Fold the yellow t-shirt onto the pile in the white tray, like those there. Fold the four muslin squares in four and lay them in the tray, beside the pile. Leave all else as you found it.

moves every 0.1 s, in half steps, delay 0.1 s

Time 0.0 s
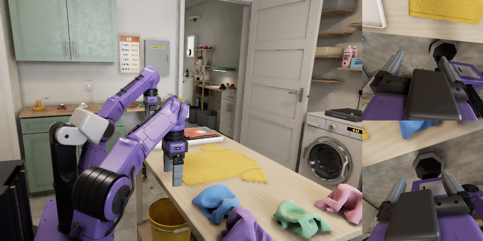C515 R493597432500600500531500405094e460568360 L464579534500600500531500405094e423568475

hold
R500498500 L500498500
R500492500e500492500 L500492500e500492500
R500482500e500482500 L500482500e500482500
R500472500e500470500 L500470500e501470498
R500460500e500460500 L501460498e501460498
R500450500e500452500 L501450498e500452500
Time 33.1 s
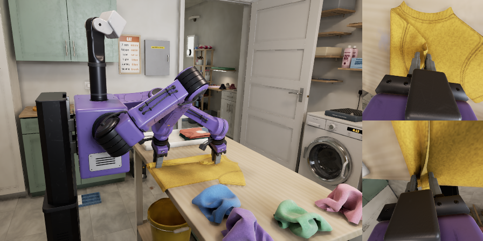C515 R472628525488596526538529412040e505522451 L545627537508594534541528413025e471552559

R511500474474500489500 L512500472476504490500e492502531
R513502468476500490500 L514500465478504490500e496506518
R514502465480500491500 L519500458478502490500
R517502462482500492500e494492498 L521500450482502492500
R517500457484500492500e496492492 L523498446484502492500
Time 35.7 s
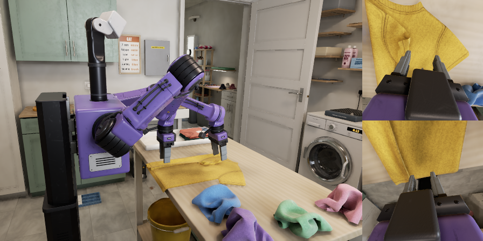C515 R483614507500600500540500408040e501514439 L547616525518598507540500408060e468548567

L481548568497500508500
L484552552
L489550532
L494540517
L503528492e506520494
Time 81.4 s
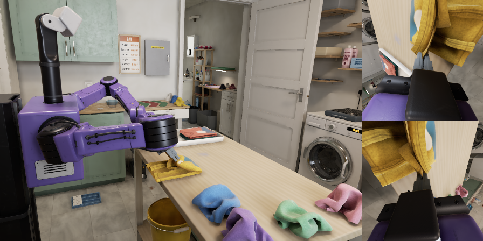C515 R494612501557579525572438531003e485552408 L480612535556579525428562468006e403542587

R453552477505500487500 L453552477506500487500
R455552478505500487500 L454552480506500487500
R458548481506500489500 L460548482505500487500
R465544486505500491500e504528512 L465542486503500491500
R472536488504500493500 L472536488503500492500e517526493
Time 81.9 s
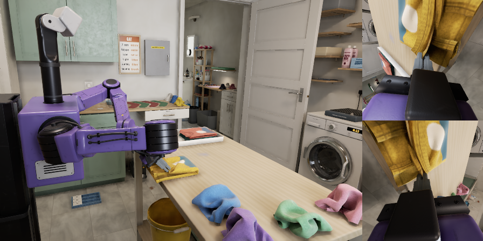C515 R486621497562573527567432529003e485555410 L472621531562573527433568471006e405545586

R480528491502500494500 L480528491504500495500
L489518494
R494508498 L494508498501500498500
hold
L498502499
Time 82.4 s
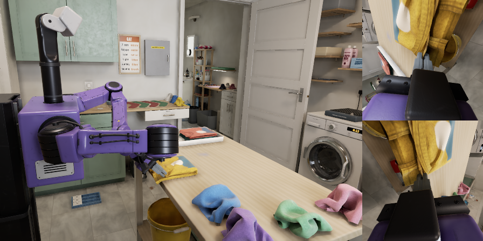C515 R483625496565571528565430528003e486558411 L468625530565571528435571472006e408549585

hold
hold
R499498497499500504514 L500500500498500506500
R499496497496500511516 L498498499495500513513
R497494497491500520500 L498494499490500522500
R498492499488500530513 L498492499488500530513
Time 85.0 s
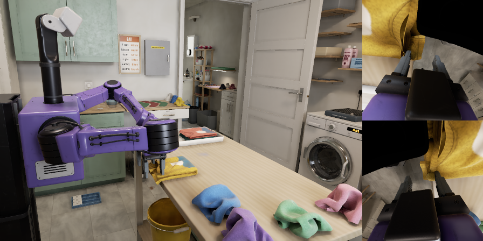C515 R470626493503600501592497540061e485555412 L457626523502600501408502460059e407546585

R455502478506500487500 L453502482507500486500e490492505
R462500481506500487500 L461502484506500487500
R470500483504500489500 L468500489506500489500
R477500486503500491500 L475500492503500492500
L485500495502500494500
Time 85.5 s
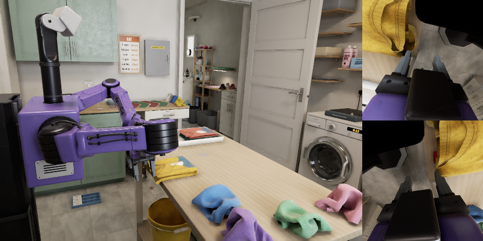C515 R462627489511599505591488539061e485553410 L449627519511599505409512460059e405544586

hold
hold
hold
hold
R503500503502500494503 L503500499502500494504
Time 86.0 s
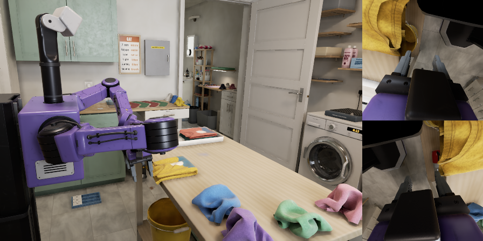C515 R461627489513599506591486539061e485553410 L448627519513599506409514460059e405543586

R507500504506500487508 L508500501505500487511
R514500509510500478500 L516500503510500478500
R518500510512500470506e501500509 L521500505514500471506
R521502512514500467500e500498513 L525500507515502467500
R525502513517500463506e499500516 L525500507516502465506
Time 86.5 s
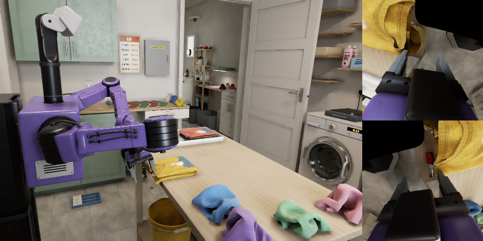C515 R464627490527596512588470538075e485552411 L451627520527596512412530462076e406542584

R527504514517500463500e500500517 L527502507517500463500
R527502514517500463505e502502518 L526502509516500461504
R528508512515500463500 L528506510516500461500e525506483
R528514512515500463505 L528512510515502463505e527516482
R527520514515498463500 L530518512517500463500e532522479
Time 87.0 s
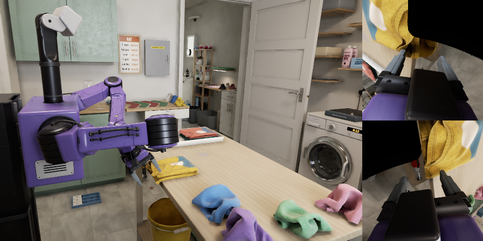C515 R469628493550584521577445533091e485553415 L456628522550584522423555467091e410542581

R529520514517498463503 L532520513517500463503
R533518515516498465500 L535518514514500465500
R538514517515500469500 L539514516513502468500
R544510519510500478500 L544510519510502478500
R548508521507500486500 L546508520507500486500
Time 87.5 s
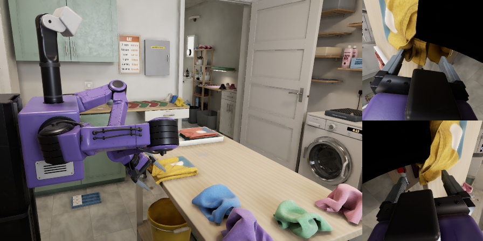C515 R476632496567568529562427527094e486557421 L464632525568568529438574473094e416547577

R542504519503500491500 L542504519
R535502514 L533502514502500494500
R520500509 L522500510
R511500504
hold
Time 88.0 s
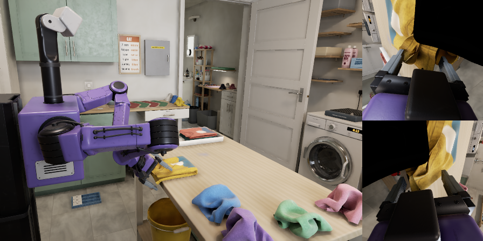C515 R482632499570565530559424526094e486557421 L470632527570564531441577475094e417547577

hold
hold
L491500495
L482500492e502508501
L467502486501500498500
L458502481
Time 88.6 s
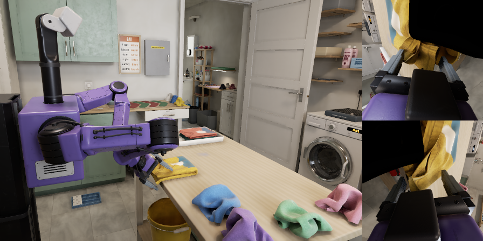C515 R483632499570565530559424526094e486557421 L469632527570564530441577475094e417548577

L450502479501500496500
L450500479502500494500
L463494483506500487500
L480488491509500480500
L496480499511500474500
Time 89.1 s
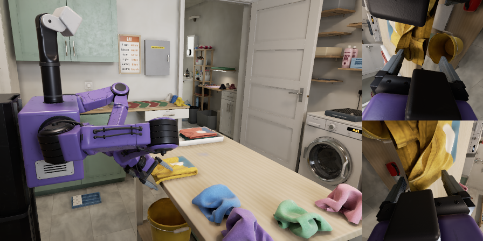C515 R483632499570565530559424526094e486557421 L460632523573560532445580476094e420550573

L508476503512500472500
L519480506510500478500e510512491
L530486512507500486500
L535494516
L537496517501500498500
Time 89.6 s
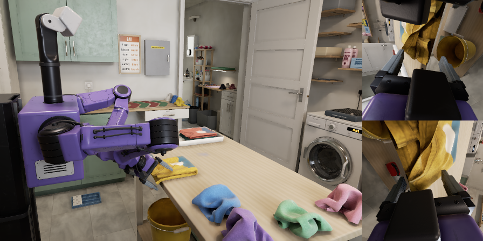C515 R483632499570565530559424526094e485557421 L463628524581546535457589482094e422551571

L532498513499500502500
L526498511
hold
hold
hold
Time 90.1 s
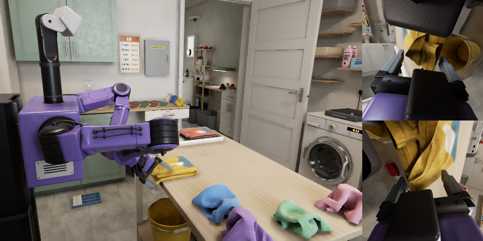C515 R483632499570565530559424526094e486557421 L468628527581547535457588481094e421549572

hold
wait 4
L500500500
R500498500 L502502501499500502500
R502496501 L506504502497500509500
R502492501499500502500 L511508506493500514500
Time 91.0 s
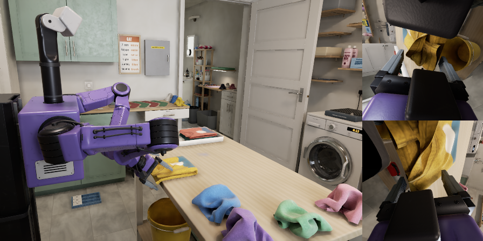C515 R483632499570565530559424526094e486557421 L468628527581547535456588481094e421548572

R502490501499500504500 L513508506491500520500
R502490501498500506500e499500489 L511508506490500522500
R502492501e502496488 L509506505490500524500
R499492502498500506500e501498490 L506506502490500524500e478486520
R500494500497500508500e498496493 L504504501488500523500
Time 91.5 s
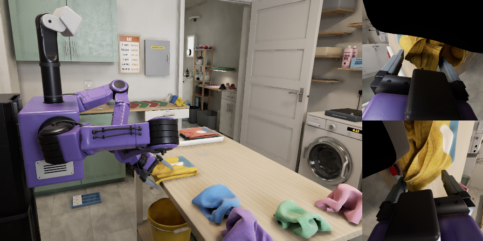C515 R483631499569566530561425527094e486556419 L470630528574559532446581477094e418545574

R496496499497500509488e499494491 L500502500488500523489
R491498497495500513500 L492500497490500522500
R485496495495500515466 L487498494491500520477
R482496492 L482496492
R482494492499500504483 L482494492499500504490
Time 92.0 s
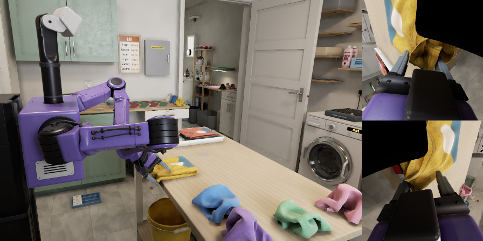C515 R482630499564572528566430528058e485554418 L470630528564572528434570471059e414542577

R486492493502500494500 L484490492502500494490
R489490496504500489497 L489490494506500489492
R492492497504500489490
R496496499 L496496499503500492500
R500498500501500498509 L498498499501500496500
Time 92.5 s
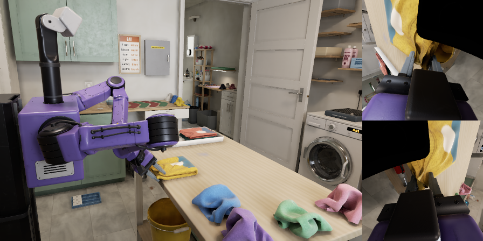C515 R479628497565570529564429528031e485553419 L467629526565571528435571472041e414541577

R500500500500500500490 L500500500501500498490
R500500500500500500490 L500500500500500500490
R500500500500500500493 L500500500500500500490
L500500500500500500490
L500500500500500500495
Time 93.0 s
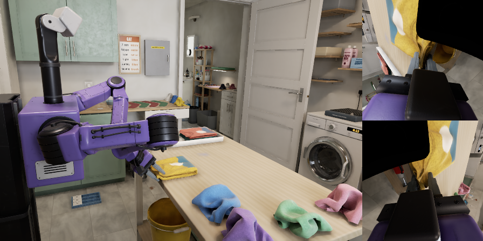C515 R479628497566569529564428528016e485553419 L467629526566570529436572472021e414541576

hold
R500500500500500500492 L500500500500500500492
R500500500500500500492 L500500500500500500492
R500500500500500500495 L498500499500500500495
R500500500500500500495 L498500499500500500495
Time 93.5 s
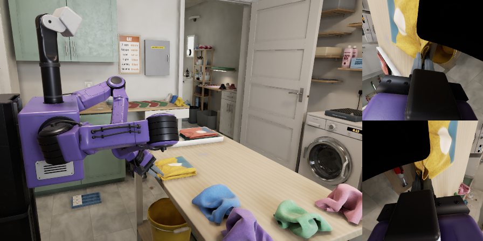C515 R479628497566569529564428528008e485553419 L467628526566569529436572472009e414541576

hold
hold
hold
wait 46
R503488499 L503488503499500502500
R508472501 L507472504
